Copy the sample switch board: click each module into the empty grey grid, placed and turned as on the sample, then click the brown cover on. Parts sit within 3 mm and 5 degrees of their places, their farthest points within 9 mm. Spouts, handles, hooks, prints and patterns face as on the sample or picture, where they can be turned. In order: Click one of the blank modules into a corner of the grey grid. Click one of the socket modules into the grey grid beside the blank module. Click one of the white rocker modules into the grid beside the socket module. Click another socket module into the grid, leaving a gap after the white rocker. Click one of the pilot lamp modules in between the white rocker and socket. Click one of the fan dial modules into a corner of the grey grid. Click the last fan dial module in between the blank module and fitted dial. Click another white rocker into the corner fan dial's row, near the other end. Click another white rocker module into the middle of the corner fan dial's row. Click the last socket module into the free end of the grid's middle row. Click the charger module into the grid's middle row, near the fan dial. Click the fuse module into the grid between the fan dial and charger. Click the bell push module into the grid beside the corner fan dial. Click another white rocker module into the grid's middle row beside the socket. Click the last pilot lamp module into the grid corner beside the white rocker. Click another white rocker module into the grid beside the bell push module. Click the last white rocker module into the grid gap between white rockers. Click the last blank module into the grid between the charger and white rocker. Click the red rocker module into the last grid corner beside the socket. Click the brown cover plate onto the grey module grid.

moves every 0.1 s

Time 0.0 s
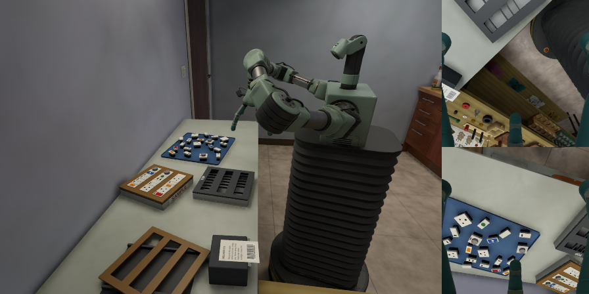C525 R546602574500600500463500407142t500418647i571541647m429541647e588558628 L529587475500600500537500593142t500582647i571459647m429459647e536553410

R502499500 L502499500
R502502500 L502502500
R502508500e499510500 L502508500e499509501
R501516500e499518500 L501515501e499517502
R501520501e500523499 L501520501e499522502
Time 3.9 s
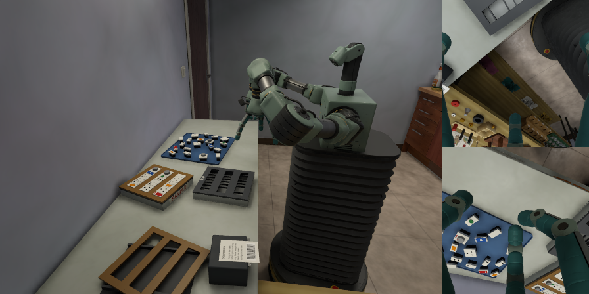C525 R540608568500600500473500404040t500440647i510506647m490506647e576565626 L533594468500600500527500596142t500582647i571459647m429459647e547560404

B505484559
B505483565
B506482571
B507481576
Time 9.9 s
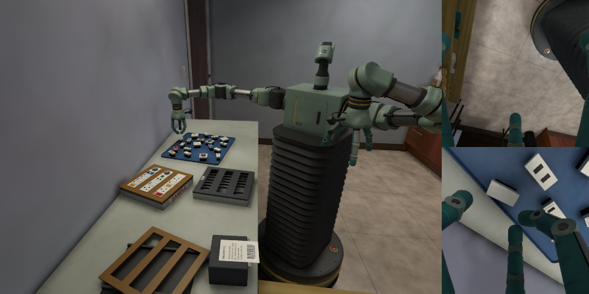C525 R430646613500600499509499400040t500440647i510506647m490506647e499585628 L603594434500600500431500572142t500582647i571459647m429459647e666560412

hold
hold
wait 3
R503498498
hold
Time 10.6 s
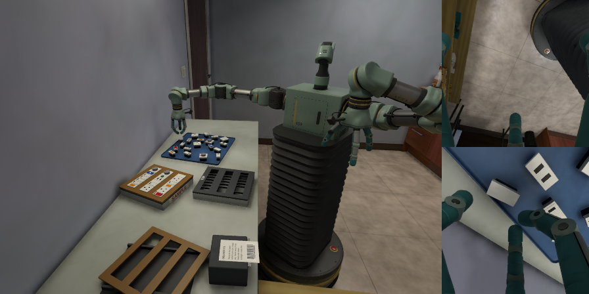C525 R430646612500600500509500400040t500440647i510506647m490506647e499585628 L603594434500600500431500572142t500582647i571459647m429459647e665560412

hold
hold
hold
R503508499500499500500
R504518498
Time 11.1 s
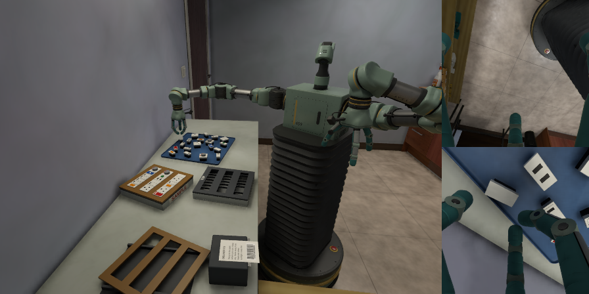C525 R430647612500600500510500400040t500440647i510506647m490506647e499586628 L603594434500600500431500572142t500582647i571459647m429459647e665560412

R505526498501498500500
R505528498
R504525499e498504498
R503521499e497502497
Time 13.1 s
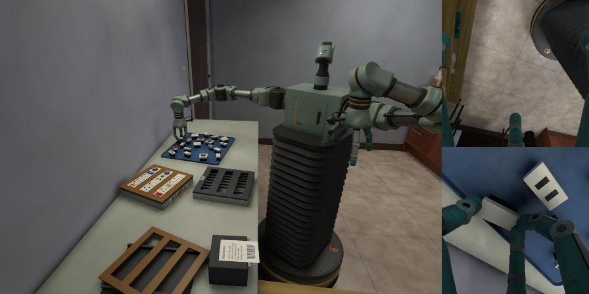C525 R431659612500600501511501401029t500451648i506506645m494507645e499588628 L603594434500600500431500572142t500582647i571459647m429459647e665560412

R502471498
R506456493500498501500
R513452485500495500500
R523461471500491500500
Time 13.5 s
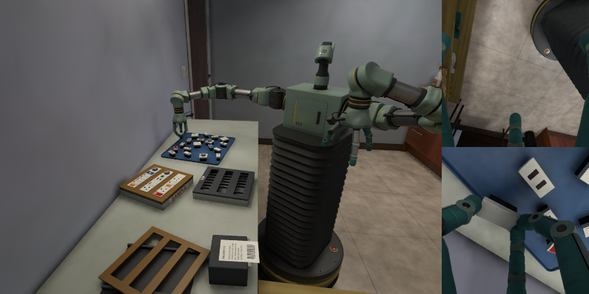C525 R432649610500600500513500401029t500451648i506506645m494507645e500585630 L603594434500600500431500572142t500582647i571459647m429459647e666560412

R532474457500488500500
R539486447500485500500
R543494442501484500500
R544497441500483500500
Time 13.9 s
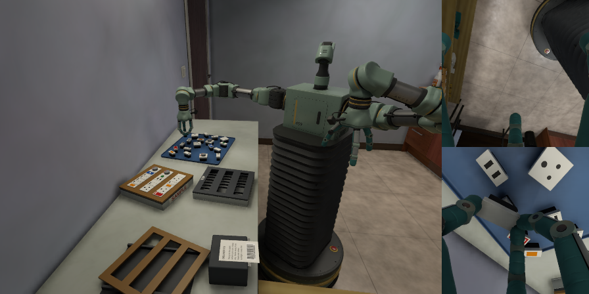C525 R443642595499600501527501404029t500451648i506507645m494507645e503584634 L603594434500600500431500572142t500582647i571459647m429459647e665560412

R545498441500483500500
R545498441500483500500
R545498440500483500500
R545499440500483500500
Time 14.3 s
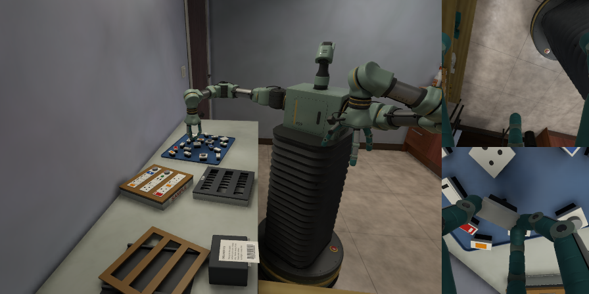C525 R457642577499600501545502411029t500451648i506507645m494507645e501585632 L603594434500600500431500572142t500582647i571459647m429459647e665560412

R545499440500483499500e482496475 Le498500500
R545498441500483499500
R544498441500483499500
R544498441500483500500
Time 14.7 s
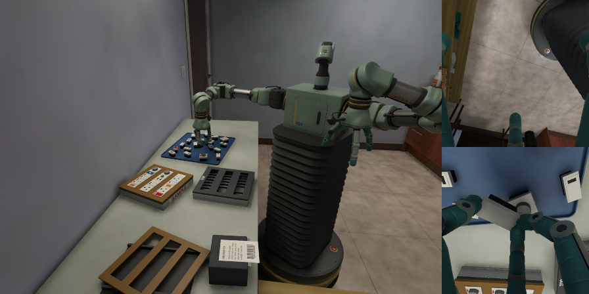C525 R471642558499600502561502421029t500451648i506506645m494507645e496584623 L603594433500600500431500572142t500582647i571459647m429459647e665560412

R544499441500482500500
R545499441500482500500
R545499441500483499500
R546499442500483499500
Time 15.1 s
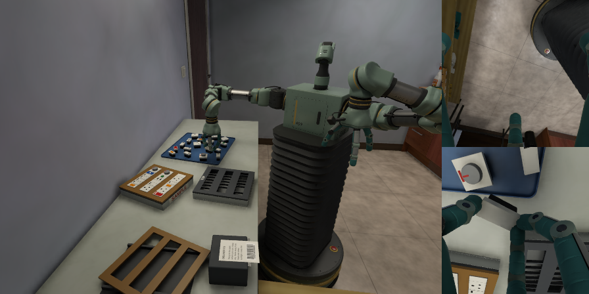C525 R486642539498600502575503434029t500451648i506506645m494507645e489583608 L603594433500600500431500572142t500582647i571459647m429459647e665560412

R547498443500483499500
R549499445500483500500e486497433
R551499447500483500500
R554500450500483500500
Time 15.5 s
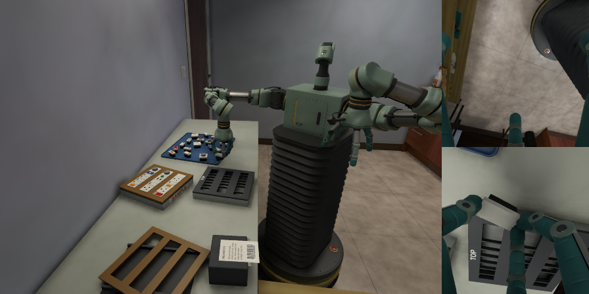C525 R501643521498600502586503449029t500451648i506506645m494507645e484583588 L603594433500600500431500572142t500582647i571459647m429459647e665560413

R555499452500483500500
R557500455501483500500
R557500458501484500500
R550500466500487499500
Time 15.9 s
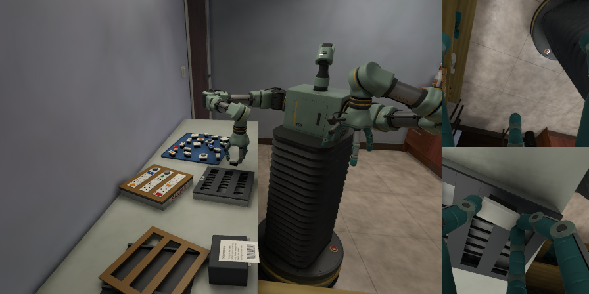C525 R519643507497600503594504466029t500451648i506506645m494507645e484583565 L603594433500600500431500572142t500582647i571459647m429459647e665560413

R540500475500490499500
R525500486
hold
R504499499
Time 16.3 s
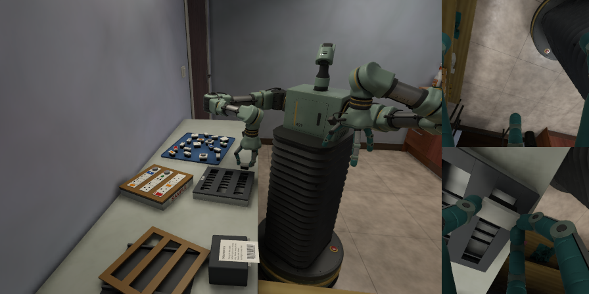C525 R529643500498600503597503474029t500451648i506506645m494507645e487584553 L603594433500600500431500572142t500582647i571459647m429459647e665560413

R500499501499499500500
R500499501
hold
R500503501
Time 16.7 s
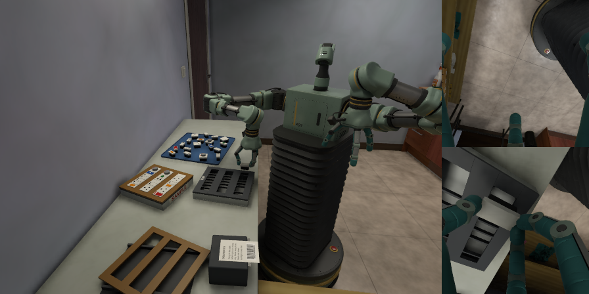C525 R529643500498600502597503475029t500451648i506506645m494507645e487584553 L603594433500600500431500572142t500582647i571459647m429459647e665560413

R499511501500499500500
R498517501
R499519501
R499517501
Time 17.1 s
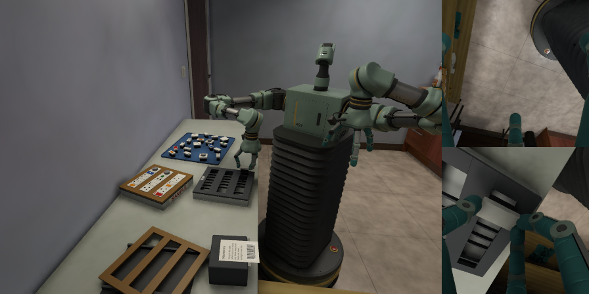C525 R529647500498600503597503476029t500451648i506506645m494507645e487586553 L603594433500600500431500572142t500582647i571459647m429459647e665560413

R500515501
R500514501
R501514502
R501512501
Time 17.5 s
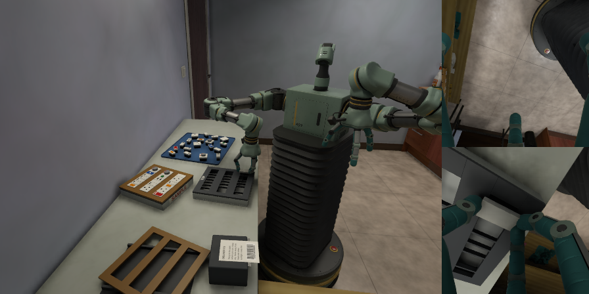C525 R529652500498600502597503476028t500451648i506506644m494506644e487589553 L603594433500600500431500572142t500582647i571459647m429459647e665560413

hold
R500504501
R500499501
R500498501
hold
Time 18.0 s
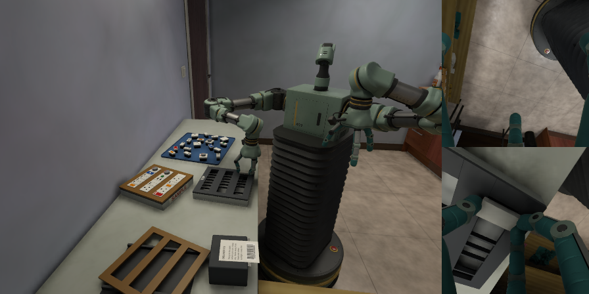C525 R529653500497600503597503476028t500451647i506507644m494507644e487590553 L603594433500600500431500572142t500582647i571459647m429459647e665560413

hold
hold
Rt500496500i504502499m497501499
Rt500478498i506504500m494504500
Ri506503499m494503499
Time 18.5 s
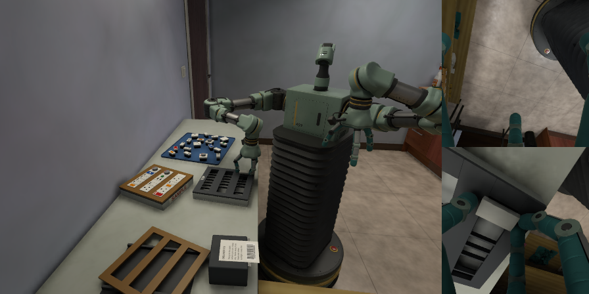C525 R529653500498600503597503476042t500439647i509509644m491509644e487590553 L603594433500600500431500572142t500582647i571459647m429459647e665560413

Rt500481497i507504500m493503499
Rt500502500i502500502m497500502
Rt500510501i500498502m500498502
Rt500512501i498496501m503497501
